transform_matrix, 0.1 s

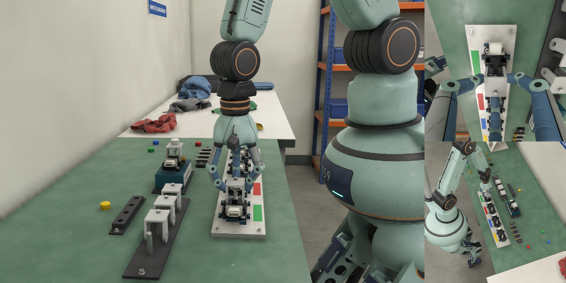R 319 68 73, -1 -4 -100, 71 -70 1, 42, tips 0 -28 147, 26 14 146, -25 15 146. Base. Camera 471 773 364, -14 -95 -27, -99 15 -2
matrix: 0.702 0.712 -0.015 0.319 0.711 -0.702 -0.036 0.068 -0.036 0.015 -0.999 0.073; gripper: 0.042; thumb: 0.000 -0.028 0.147; index: 0.026 0.014 0.146; middle: -0.025 0.015 0.146
base: 0.000 0.000 0.000

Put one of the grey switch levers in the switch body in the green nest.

matrix: 0.702 0.712 -0.014 0.319 0.711 -0.702 -0.036 0.068 -0.035 0.015 -0.999 0.068; gripper: 0.027; thumb: 0.000 -0.017 0.143; index: 0.012 0.005 0.140; middle: -0.014 0.008 0.142
